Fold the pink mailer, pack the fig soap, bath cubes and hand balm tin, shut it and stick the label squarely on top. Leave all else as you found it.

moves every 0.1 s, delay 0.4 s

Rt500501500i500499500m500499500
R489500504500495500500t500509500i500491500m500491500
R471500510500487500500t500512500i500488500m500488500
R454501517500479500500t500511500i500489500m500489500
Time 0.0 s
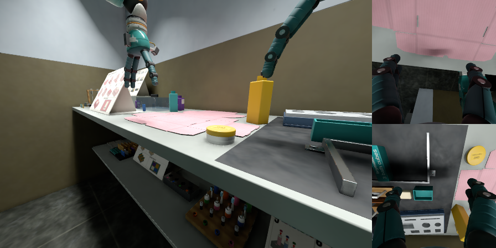C511 R551484294500600500422500562126t500425646i512574647m488574647e603437242 L462483355501600500578499438126t500575645i512426647m488426647e407420305 E539512

R443501521500473500500t500508499i500490499m500490499
R443504520500473500500t500506500i500489500m500489500e453501531
R450510517500477500500t500506500i500491500m500491500e458503524
R466520512501485500500t500506500i500495500m500495500e473509516
R485531506501493500500t500505500i500501500m500501500
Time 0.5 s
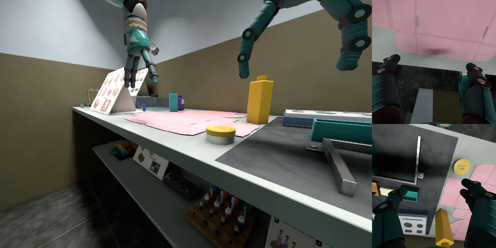C511 R533484301500600499407500537103t500439646i512559647m488559647e589438254 L462483355500600500578499438126t500575645i512426647m488426647e407420305 E539512

R497527502t500503501i500494500m500494500
R500513500t500500499i500499500m500499500
Rt500501500i500498500m500498500
Rt500513500i500491500m500491500
Rt500501500i500500499m500500499
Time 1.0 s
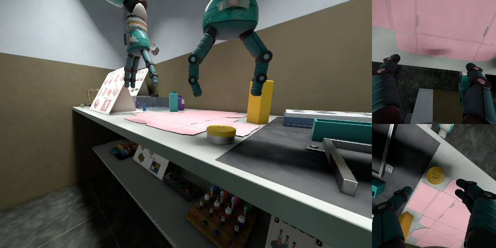C511 R517495306501600500401501514088t500446646i512551647m488551647e577443262 L462483355500600500578499438126t500575645i512426647m488426647e407420305 E539512

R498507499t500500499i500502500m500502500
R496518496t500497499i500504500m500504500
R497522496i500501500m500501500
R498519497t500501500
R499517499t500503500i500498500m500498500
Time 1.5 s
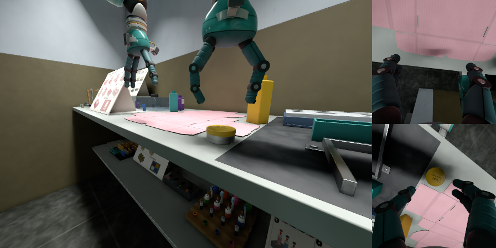C511 R517497306500600500401500514079t500450646i512547647m488547647e577444262 L462483355500600500578499438126t500575645i512426647m488426647e407420305 E539512

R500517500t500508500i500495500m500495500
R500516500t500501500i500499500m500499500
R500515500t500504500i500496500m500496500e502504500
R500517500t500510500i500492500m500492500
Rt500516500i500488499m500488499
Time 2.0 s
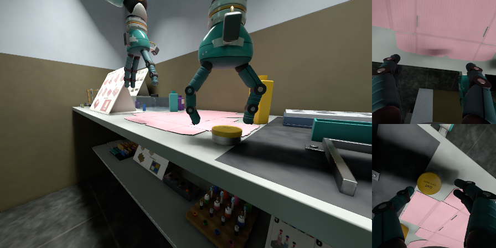C511 R516507304500600500401500514076t500453645i512547647m488547647e578450263 L462483355501600500578499438126t500575645i512426647m488426647e407420305 E539512

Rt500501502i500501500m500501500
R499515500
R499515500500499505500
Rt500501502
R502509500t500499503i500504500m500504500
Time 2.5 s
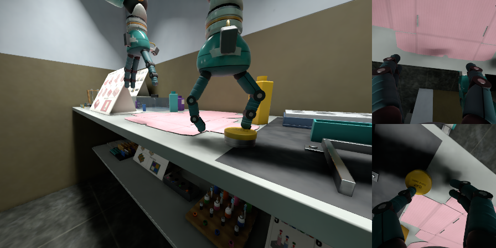C511 R517508305504600500401504514064t500456644i512537646m488537646e576449264 L462483355500600500578499438126t500575645i512426647m488426647e407420305 E539512

R502494500t500499503
R507483497t500498502
R519481490t500499500
R525489487t500500499
R516496492
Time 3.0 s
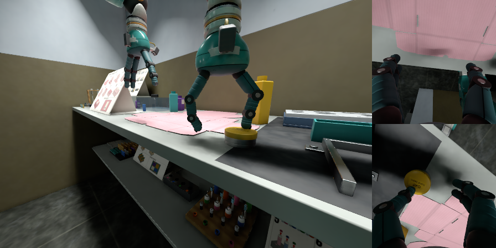C511 R516507304504600500401504513076t500453647i512545647m488545647e577448263 L462483355500600500578499438126t500575645i512426647m488426647e407420305 E539512

Rt500500499
hold
hold
R501505500t500501500
R502510500t500500499
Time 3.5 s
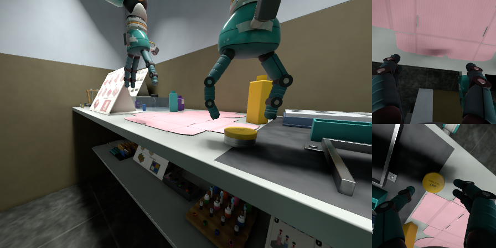C511 R524502300500600500401500513077t500452646i512546647m488546647e586447259 L462483355501600500578499438126t500575645i512426647m488426647e407420305 E539512

R502514500t500504500i500497500m500497500
R501516500t500502500i500498500m500498500
R500517500t500503500i500497500m500497500e500506501
R499516500t500500499i500499500m500499500
R500510500t500501500
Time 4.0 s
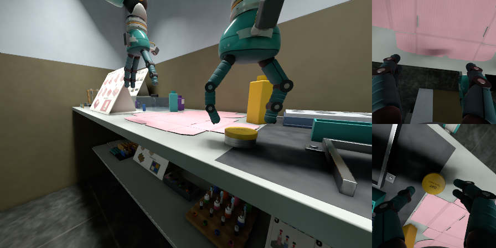C511 R524506300500600500401500513076t500453645i512546647m488546647e586449259 L462483355501600500578499438126t500575645i512426647m488426647e407420305 E539512

R500504500t500499500
hold
hold
Rt500504500i500496500m500496500
Rt500505500i500495500m500495500
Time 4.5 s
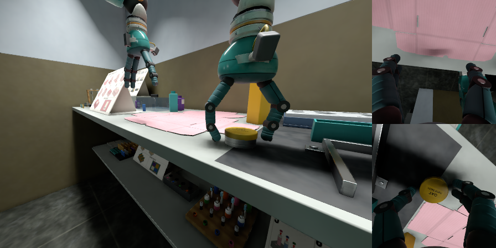C511 R524512300500600500401500513072t500455645i512544647m488544647e587452259 L462484355500600500578499438126t500575645i512426647m488426647e407420305 E539512

Rt500505500i500495500m500495500
Rt500505500i500495500m500495500
Rt500505500i500495500m500495500
Rt500505500i500495500m500495500
Rt500505500i500495500m500495500
Rt500505500i500495500m500495500
Rt500505500i500495500m500495500
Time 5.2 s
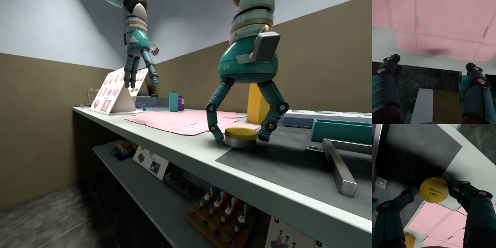C511 R524512300500600500401500513059t500462645i512537647m488537647e587452259 L462484355500600500578499438126t500575645i512426647m488426647e407420305 E539512

Rt500499500i500499500m500499500
Rt500505499i500496499m500496499
Rt500510498i500493499m500492499
R500498500t500515497i500490498m500490498
R503485501500498500500m500490498
R507472502500494500500t500514497i500489498m500489498
R516477504500486500500
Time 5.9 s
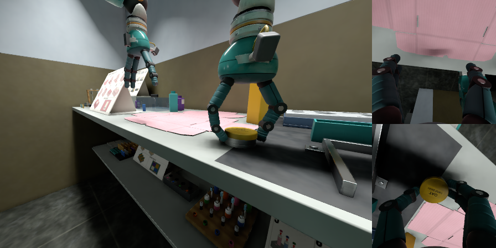C511 R524512300500600500401500513049t500466645i512532647m488533647e587452259 L462484355500600500578499438126t500575645i512426647m488426647e407420305 E539512

R525490506500479500500
R532498508499474500500
R534501509499472500500e516505490
R532502509500473500500e514503491
R528502508500476499500
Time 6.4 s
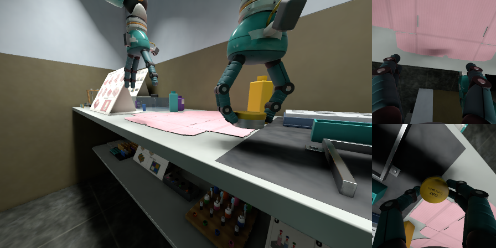C511 R531504302500600500400500494048t500467645i512532647m488532647e590449257 L462484355501600500578499438126t500575645i512426647m488426647e407420305 E539512

R520504505500483499500
R512507503500489500500
R506510502
R503512501501498500500
R501514500
